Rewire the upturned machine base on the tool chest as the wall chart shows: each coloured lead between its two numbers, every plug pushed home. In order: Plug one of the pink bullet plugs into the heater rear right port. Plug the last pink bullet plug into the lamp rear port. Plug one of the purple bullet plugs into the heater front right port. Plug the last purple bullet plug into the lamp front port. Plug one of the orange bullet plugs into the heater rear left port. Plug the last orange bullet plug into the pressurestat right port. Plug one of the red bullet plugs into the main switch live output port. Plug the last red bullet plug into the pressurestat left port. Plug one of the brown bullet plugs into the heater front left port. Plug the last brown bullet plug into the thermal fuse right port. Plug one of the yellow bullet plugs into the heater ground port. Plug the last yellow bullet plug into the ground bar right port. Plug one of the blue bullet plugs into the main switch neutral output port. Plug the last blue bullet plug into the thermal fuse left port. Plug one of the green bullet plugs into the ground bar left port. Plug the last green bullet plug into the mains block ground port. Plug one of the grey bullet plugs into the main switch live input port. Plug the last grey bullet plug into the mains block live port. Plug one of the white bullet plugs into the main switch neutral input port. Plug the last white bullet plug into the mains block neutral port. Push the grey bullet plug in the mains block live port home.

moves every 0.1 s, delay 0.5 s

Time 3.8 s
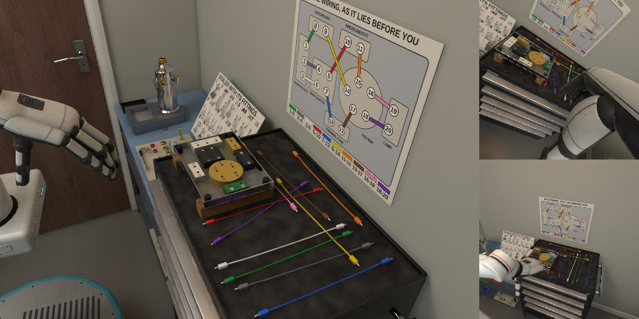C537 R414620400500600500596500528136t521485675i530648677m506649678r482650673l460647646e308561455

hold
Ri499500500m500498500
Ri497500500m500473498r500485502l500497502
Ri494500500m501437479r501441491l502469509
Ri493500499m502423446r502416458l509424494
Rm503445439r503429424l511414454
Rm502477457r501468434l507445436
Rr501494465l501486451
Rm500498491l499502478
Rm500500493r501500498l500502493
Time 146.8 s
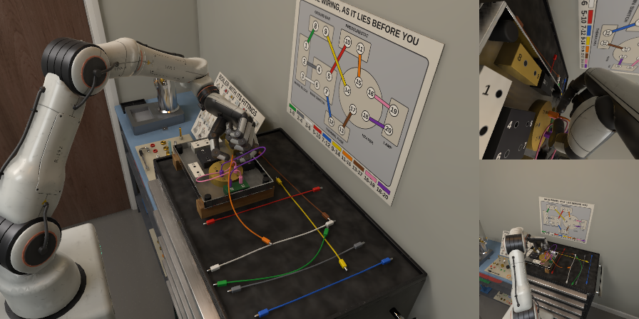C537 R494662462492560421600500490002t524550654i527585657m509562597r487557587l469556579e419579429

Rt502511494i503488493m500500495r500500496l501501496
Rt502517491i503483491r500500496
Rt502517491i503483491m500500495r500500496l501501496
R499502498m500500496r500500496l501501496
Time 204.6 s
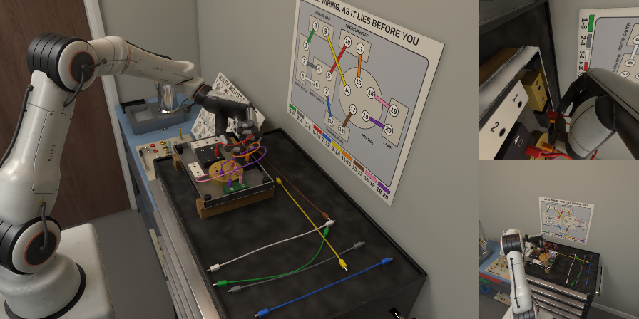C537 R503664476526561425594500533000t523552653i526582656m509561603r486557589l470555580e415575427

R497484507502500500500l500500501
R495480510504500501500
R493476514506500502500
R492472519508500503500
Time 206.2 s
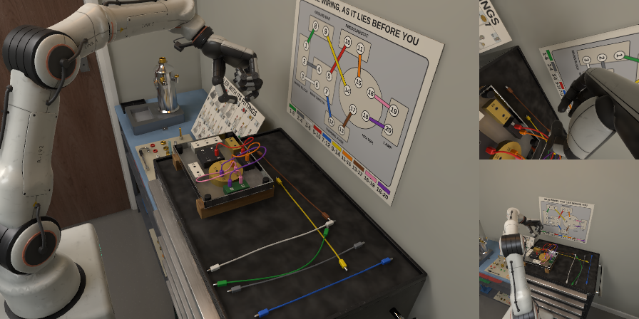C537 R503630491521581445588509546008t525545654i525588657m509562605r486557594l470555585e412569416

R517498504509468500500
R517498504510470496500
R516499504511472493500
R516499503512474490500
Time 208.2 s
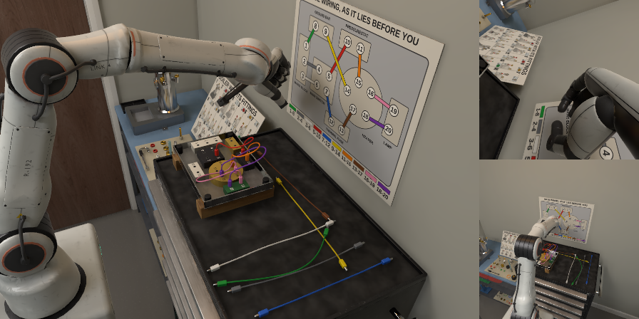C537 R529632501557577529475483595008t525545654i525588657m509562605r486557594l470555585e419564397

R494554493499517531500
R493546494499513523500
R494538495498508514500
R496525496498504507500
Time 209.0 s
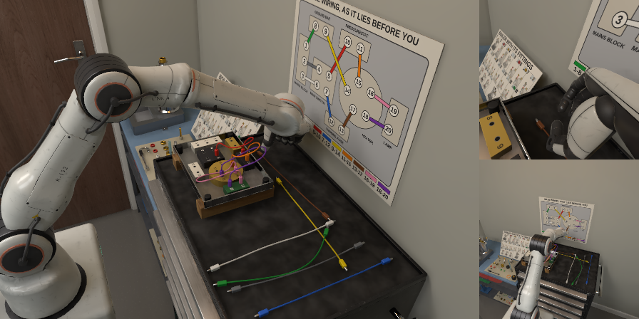C537 R522674498472592527553491584008t525545654i525588657m509562605r486557594l470555585e442579406

R495501504500497500500
R487505511500493500500
R486509513500492500500
R491509508
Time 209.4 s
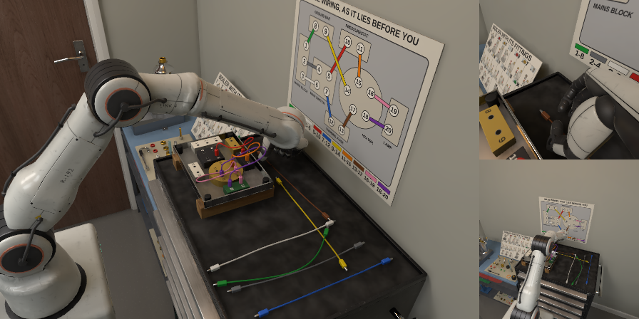C537 R521680497467590527557496582008t525545654i525588657m509562605r486557594l470555585e444581407

R496509502
R498507499
R499505499500500500500
hold
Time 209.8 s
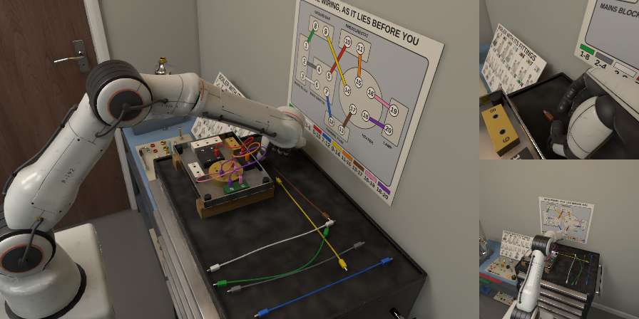C537 R519682499465590525552497585008t525545654i525588657m509562605r486557594l470555585e445582408

Rt499500501
hold
Rt499505501i500495500
hold
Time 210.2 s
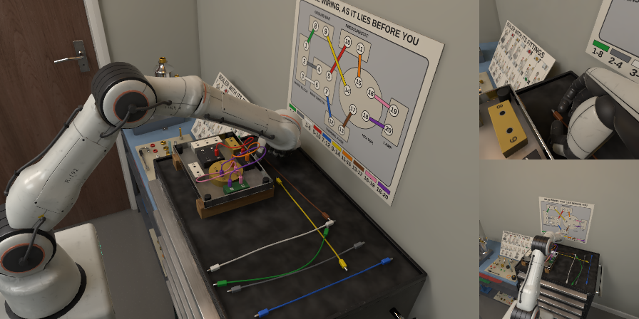C537 R516686501464590524549497587008t525545654i525588657m509562605r486557594l470555585e446584410

Ri500495500
Ri501495500
Rt499502501i501495500
Rt499498501i501495500
Rt499500500i500499499l500500499
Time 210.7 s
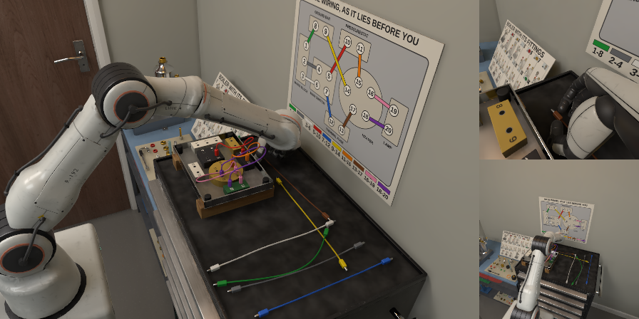C537 R516686501464590523549497587007t525546654i525587657m509562605r486557594l470555585e446584410

Rt499502499i500498498m500500497r500500497l501501497
Rt499505498i500497497m500499495r500500496l501501496
Rr500500496l501501496
R499499499t500505499i501496499m500500495r500500496l501501496
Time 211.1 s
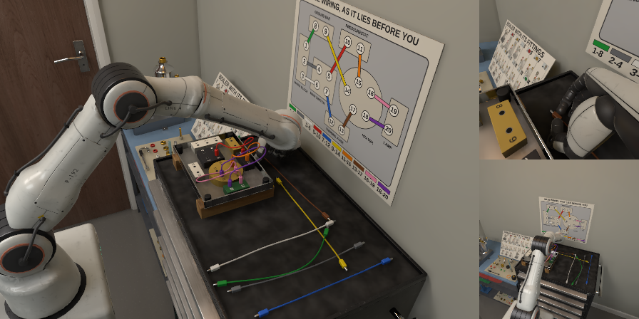C537 R516686501464590523549497587001t526550654i526581657m509562605r486557594l470555585e446584410

R499495499m500500495r500500496
R500491499r500501496l500501497
R500488499t500502500i500498500m500500496r500501496l500501497
R499486499m500501496l500501497
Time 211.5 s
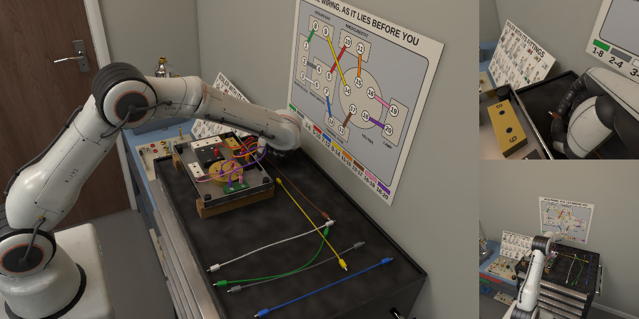C537 R516686501464590523549497587000t526550653i526579656m509562603r486557591l470556582e446584410

R499484499m500502498r499502498
R500486499t501503499i500497499m500501500l500499500
R500493499r500501500
R499498499
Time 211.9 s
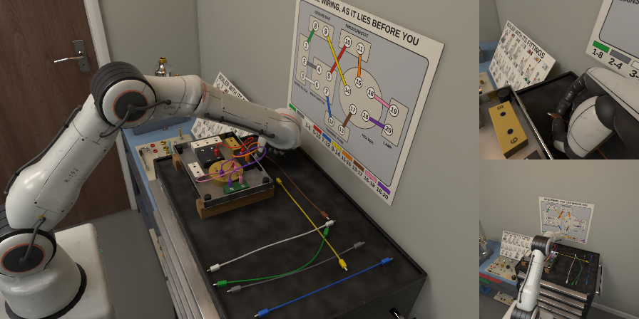C537 R516684501464590523549497587000t525552654i527579656m509561597r486557586l470557578e446584410

hold
hold
R505483498498502497500
R511467497496505493500m500500502r499500501l501500501
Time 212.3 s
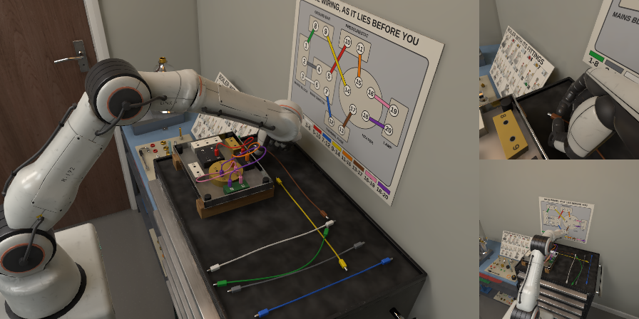C537 R516678501465591524549497587000t524551654i526579657m509563593r486559583l470558575e444582409

R512458497491509487500
R512460496486513483500m500500501
R511461497486514482500t502504499i501496498m500500499r500500499l500501499
R509469497486512484500m500501497r500501498
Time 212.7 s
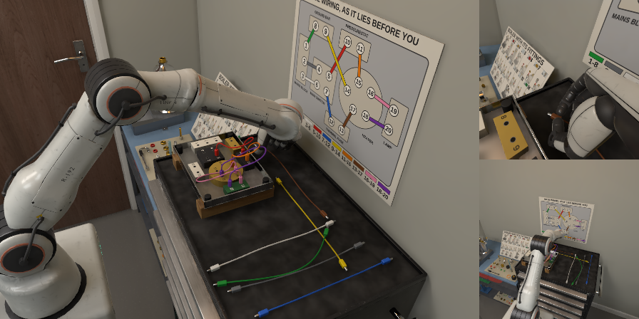C537 R516678501464590523549497587000t525551654i526579657m509563594r486559583l469557576e444582409

R507475497486510486500t502505498i501495497m500501497r500501497l500501498
R507477495486510487500t501505498m500501497r500501497l500501498
R507477492486510487500m500501497r500501497l500501498
R508477490485510488500
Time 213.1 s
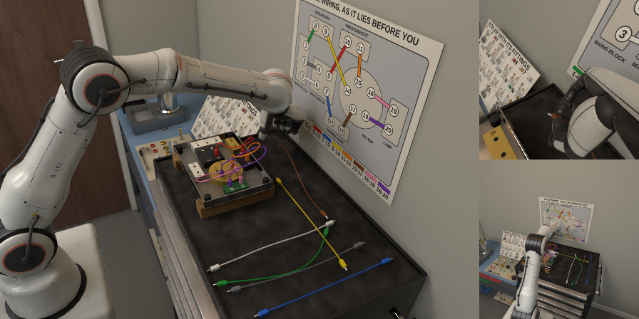C537 R523663500483597515560498580000t525551654i526579657m509562595r485559584l470557576e434574407

R509477485482511488500
R511477480480513487500
R512477476480513488500
R513477467480512489500
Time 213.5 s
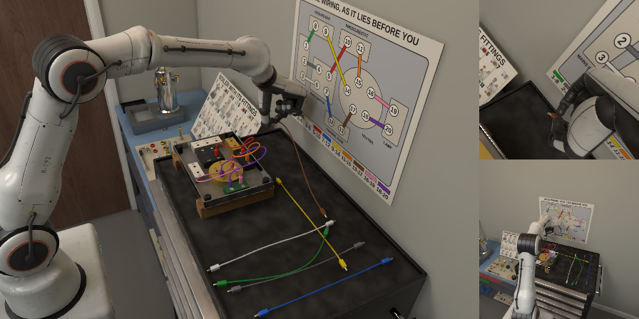C537 R528652497504600497573499568000t525552654i526578657m509563592r486560582l469559574e425570408

R515477458482511491500
R516476452489506495500
R516476448495502499500
R515475447i500496499l501500499
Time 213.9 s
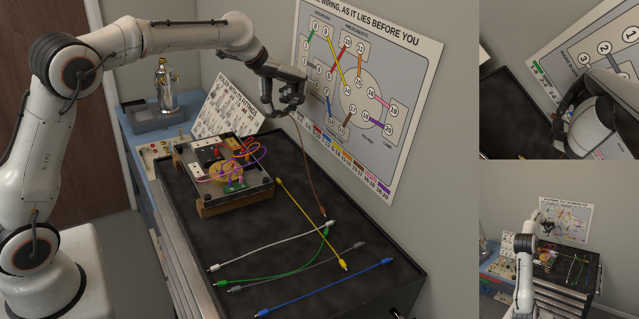C537 R533642490519594472584500555000t525552654i526578657m509564590r486561580l469559573e423570412

R513474450l501500500
R510471451i501496498
R506469450
R494473450t502505498m500500499r500501499
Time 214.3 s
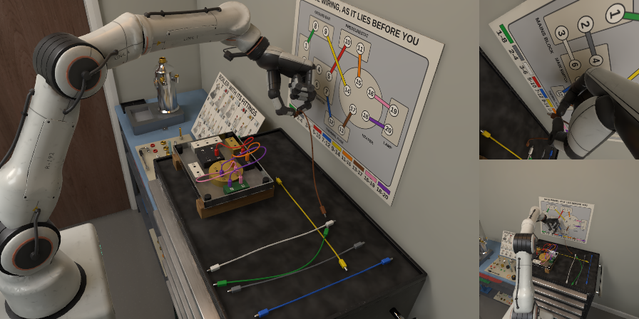C537 R539632475524583450591499542000t525552654i526578657m509564590r486561580l469559573e423571412

R483480450
R472489455
R466497460t501504498
R465503466m500500501
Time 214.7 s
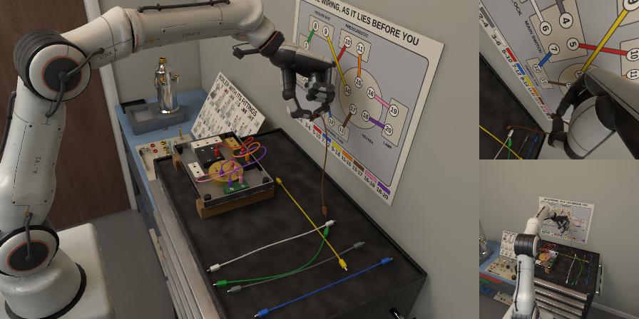C537 R546620450524582448591500542000t525552654i526578657m509564590r486561580l469559573e420566402

R469507471t501505498
R475511478
R479513483
R485513488
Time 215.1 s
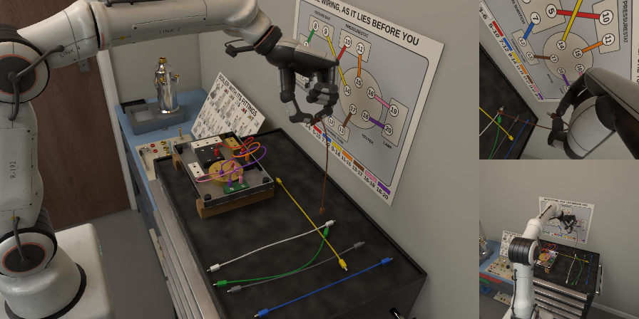C537 R540611429524582448591500542000t526552654i526578657m509564589r486561580l469559573e408560390

R489512494
R489511504499500500500
R485512514498499500500t500503499i500497499m500499501r500499501
R480515524496497499500m500499503r500499502l501499502
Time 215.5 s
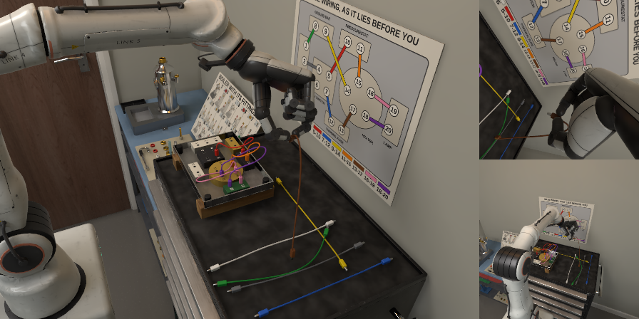C537 R527614416525582448591499542000t526552654i526578657m509564590r486561580l469559573e392558381

R475519530494495498500r500499503
R471520535493494497500t501504499i501496498
R468520539493493496500t501504498r499500500
R467514541492492496500t502505498i501495497m500500498r499501498l500501499
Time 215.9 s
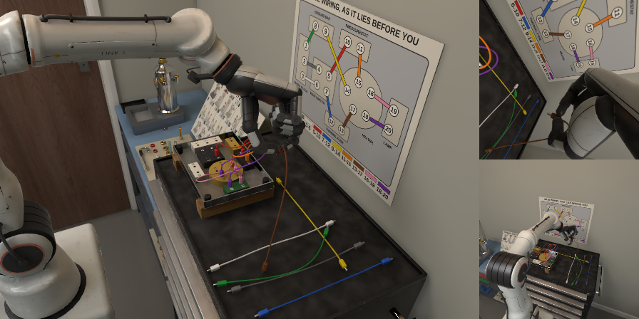C537 R521619414525582448591499542000t525552654i526578657m509564590r486561580l469559573e387558378

R466509541492492496500l500501498
R466505541493493496500m500501497r500501498
R468507539494493497500t501505498r500500498
R474523532494494498500
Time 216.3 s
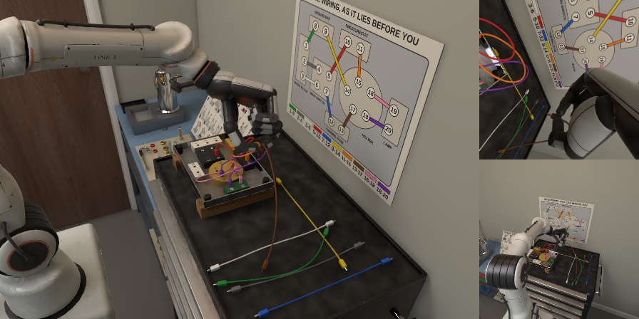C537 R511627427531576443588500548000t525552654i526579657m509563592r486560583l469558575e387558376

R481540522496496498500
R489549513
R494547507
R496540503500500501500
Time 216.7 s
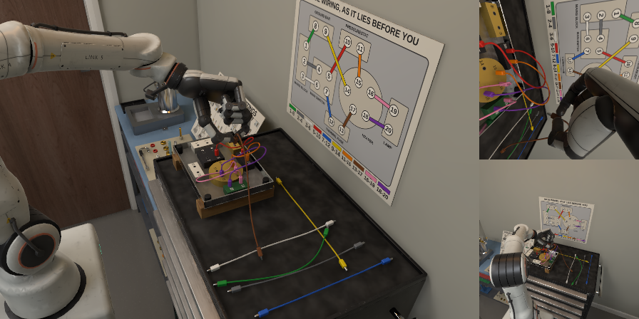C537 R497631445545566439581499558000t526552654i526578657m510563590r485561581l469559573e389558378

R497530502
R499516500t500504498r500501499
hold
hold
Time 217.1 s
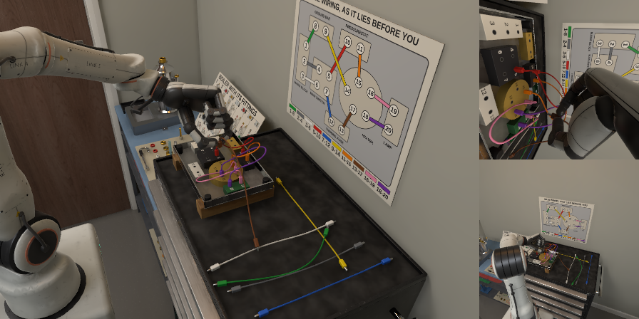C537 R488645456551560438577499563000t525552654i526578657m510564589r486561580l469559573e394558387

Rt500503499i501496498m500500501r500500501
Rt500502500i501497499m500499503r500499503l501499502
R500500499t500503499i501496498m500499505r500498504l501498503
R499505500t501505498i501495497m500499502r500499501l501499502
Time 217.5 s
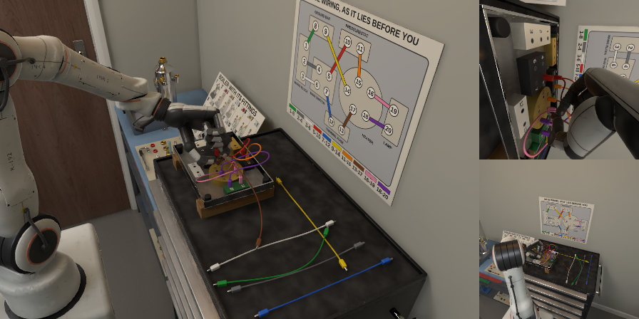C537 R487658458551560438577500563000t525552654i526578657m510564589r486561580l469559573e397559394

R498509501m500500499r500501499l500501499
R498509501m500501497r500501497
R499507500m500501497l500501498
R500504499r499501498
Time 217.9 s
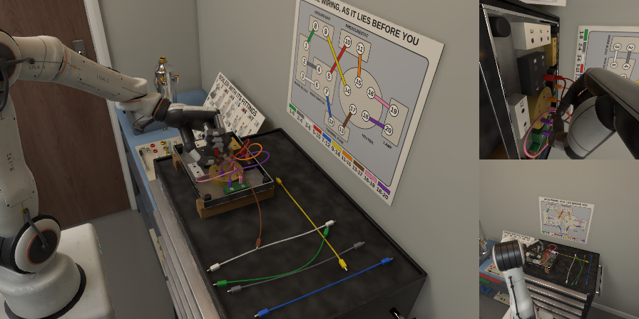C537 R487659458551560438577500563000t524552655i526578657m510564590r486561581l469559573e397559394

hold
R498501500
R497501501
R497501502i501494497
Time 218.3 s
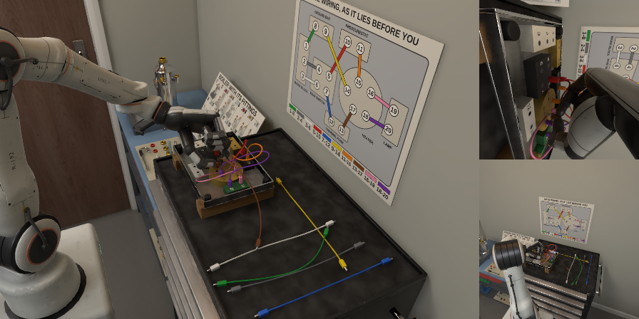C537 R486662459551560438577500563000t524552654i527578657m510563591r486561581l469559574e398560396

R497501502t501507498i501493497
R497502501t501508497i501492496
Ri501491496
Rt501509496i502490495
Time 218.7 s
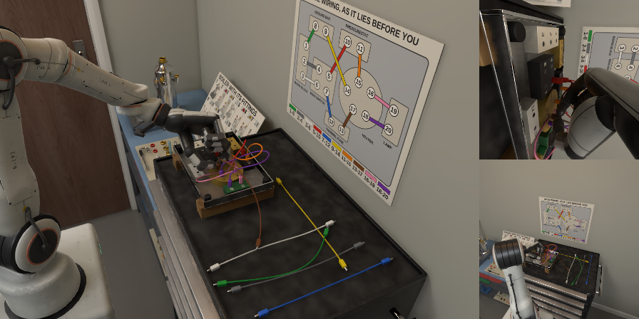C537 R486663459551560438577500563000t524552654i526578657m510564590r485561580l469559573e398560397

Rt501510495i502489494
hold
hold
R500502498t502513494i503487493
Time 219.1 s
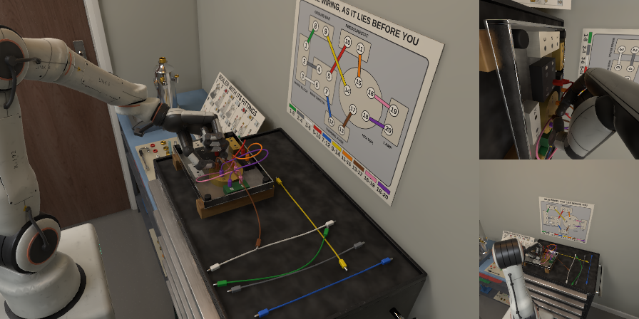C537 R485664460551560438577500563000t524553654i526578657m510564590r485561580l469559573e398560398

R500503498t503519490i504481488
R500504498t503520490i504480488
R499504498
Rt503514493i503485491m500499503r500499502l501499502
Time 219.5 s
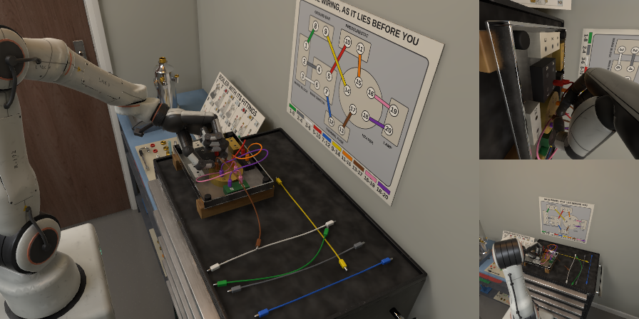C537 R485664460551560438577500563000t524553654i526578657m510564590r485561580l469559573e398560398

Rt502504497i501497496m499499508r500498504l501499503
Rt501496500i498505499m499498514r500497512l501497510
Rt501494501i495507500m499498511r500497510
Rt501494502m500500508
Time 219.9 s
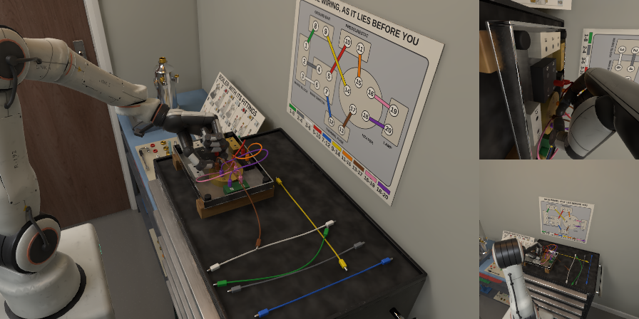C537 R485664460551560439577499563000t524553654i527578657m510564590r485561580l469559573e398560398

Rt500497501i498504500r500500503l501500503
Rr500500502
R501498498t500501500
R503493495i499500500
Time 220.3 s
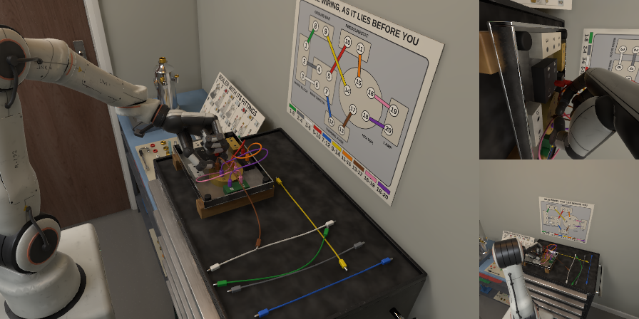C537 R485665460550561439578499563000t524554653i528580656m509562598r485559585l469557577e398560398

R505488491i499499500
R504490493i500498500
hold
R500499499
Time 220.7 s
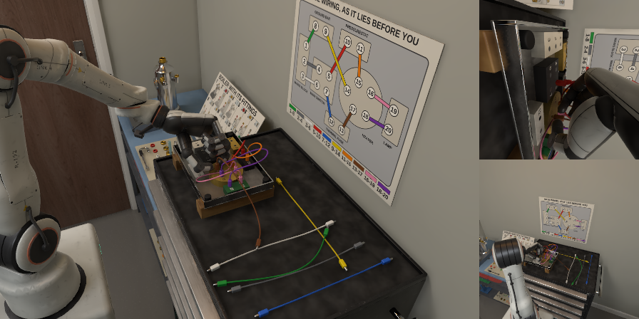C537 R485665460551560438577500563005t524548655i525586657m509562606r486557593l470556584e398560398

Rt500502500i501497500
Rt500504500i501495500
Rt500504500i501495500
Rt500504500i500495500
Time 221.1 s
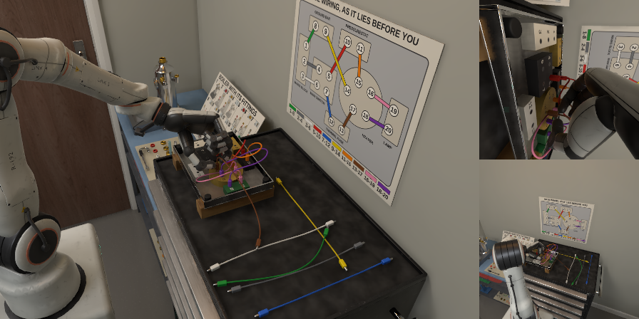C537 R486662458551560439577500563004t525549655i525586657m509562606r486557593l470556584e397559395

Rt500503500i499500500
Rt500503500
Rt500501498i501496498
Rt501506496i502491496m500500496r500500497l500500497
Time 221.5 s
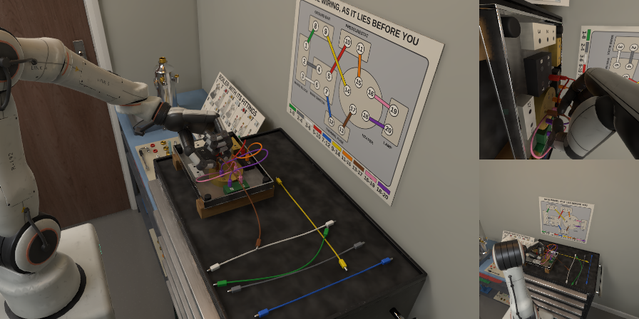C537 R486661458551560438577500563000t525552655i526582657m509562606r486557593l470556584e397559395

Rt501508495i502489495r500500496l501500496
R500502498m500500495r500500496
R500505498t501505498i501494497m500500495r500500496l501501496
R501507498t500502499i500497499r500501496
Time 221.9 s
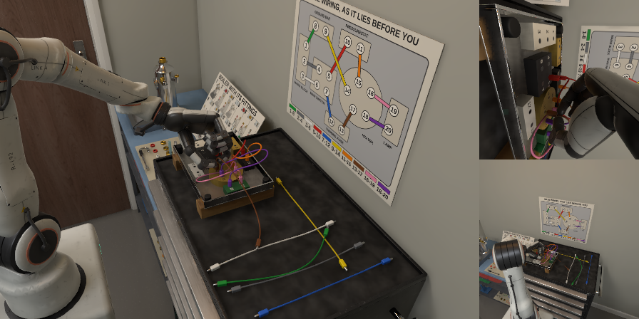C537 R486661458551560438577500563000t525555655i526581657m509562606r486557593l470556584e397559395

R501509498t501502500m500500496l500501497
R500509499m500500499r500501499l500500499
R498507500t502503499i501496498l500500501
R497507498t502504499i501495498m500500501r500501501
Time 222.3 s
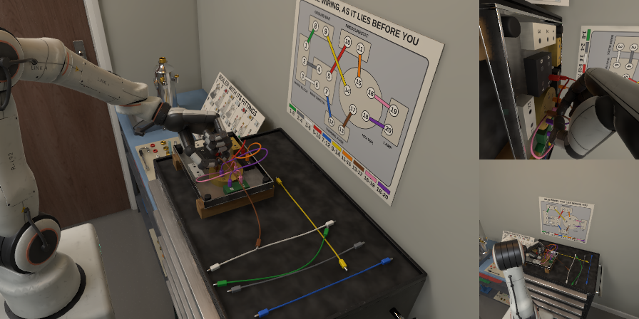C537 R486662458551560439577500563000t524556653i526577656m509562601r486557589l470556581e397559395

R498506496
R499505496t504505499i501493497
R500505497t504505498
R500503498
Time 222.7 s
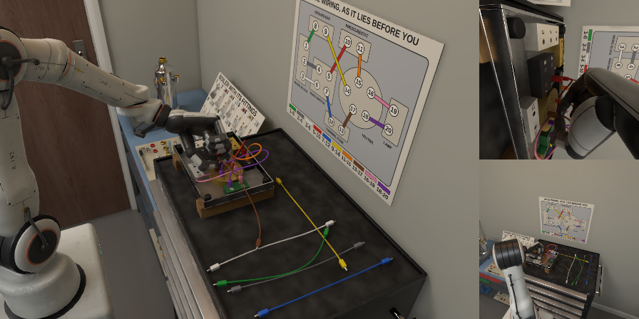C537 R486663458551561439577499563000t522555654i526578656m509562597r486558586l470557578e398560396

R499500498t505506498i502491496r500500499l501500499
hold
Rt504508497i502490495m500500499
hold
Rt504509496m500500498r500501498l500500499
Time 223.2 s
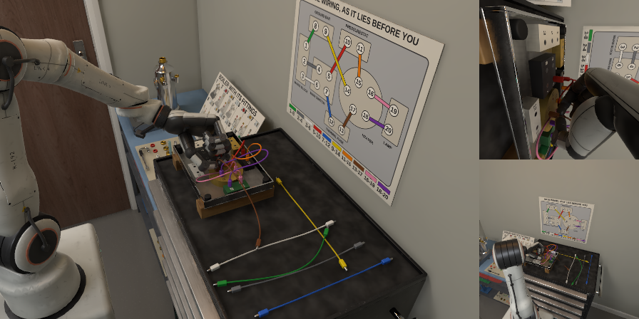C537 R486664458551561439577499563000t521555653i526579657m509562597r486558587l469557579e398560397

Ri502490494
Rt503505498i501493496m500500501r500500501l500500501
Rt503498500i500501499m500498505r500498504l501498504
Rt502493501i499506500m500498506r500497505l501497505
Rt502493501i499506500m500498506r500498505l501498504
Rt502494502i499505501m499500503r500500503
Rt500498501m499501503r500500503l500501502
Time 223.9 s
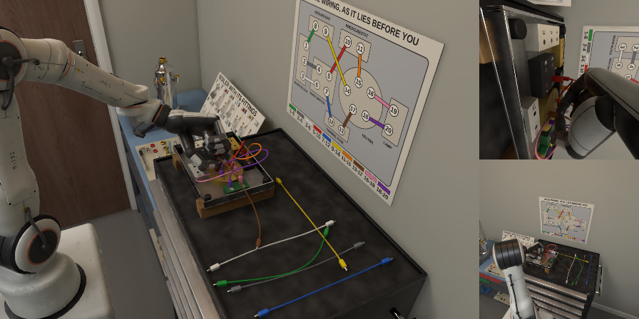C537 R486663458551560439577500563000t522556653i527578656m509562596r486559585l470557577e398560396

Ri500501500r500501502
R501498499t500499500i500502500m500501502l500501502
R500494499t500498500i500502500
R499489500m500501501
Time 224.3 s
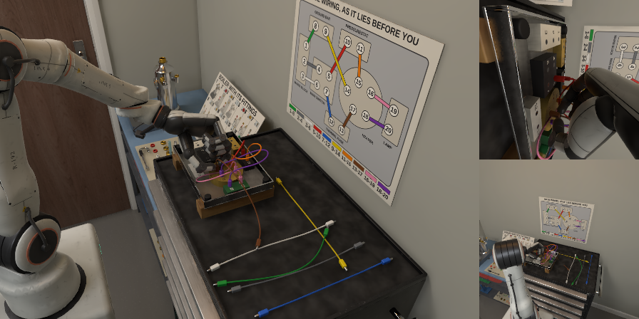C537 R486664458551560438577500563001t524549654i526584656m509560603r486556591l470554582e398560397

R497484502501500501500
R497478504503501501500
R502471504509506499500
R508467503515511497500
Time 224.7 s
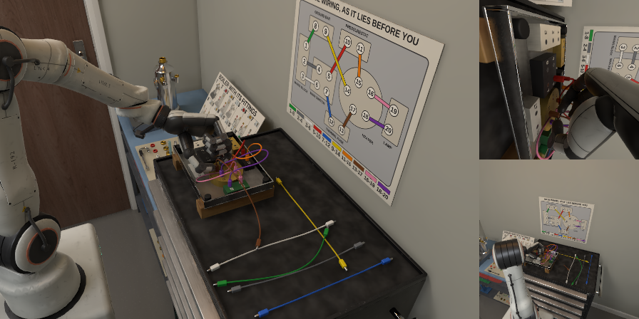C537 R486664458551560438577500564005t524547655i525586657m509561605r486557593l470555584e398560397

R511466502522518497500
R510467501527524497500
R510469500528527496500
R508473499527527496500
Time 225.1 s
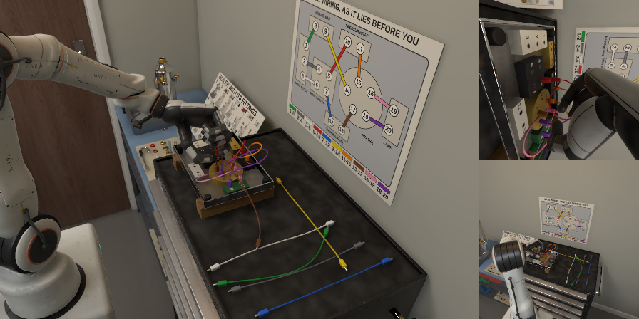C537 R485656460550563440578498562007t524546655i525588657m509562605r486557593l470556585e396559393

R508474498527529496500
R508476496527529497500
R509479492526530497500
R509481488524530497500
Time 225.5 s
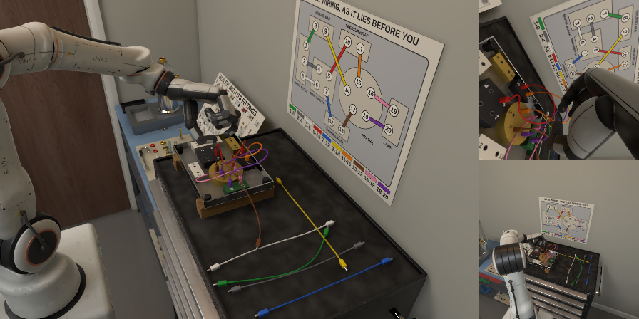C537 R489642462536580453592477532007t524546655i525588657m509562605r486557593l470556585e395558389

R509483485523532496500
R508486483521532497500
R507491481520532498500
R507493479519534497500
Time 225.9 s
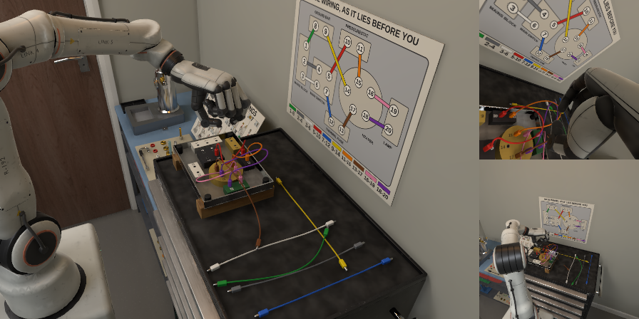C537 R492632462525594478593471479007t524546655i525588657m509562605r486557593l470556585e396559389

R507496478517535497500
R506498478515535498500
R506500477514536499500
R506500477514537498500
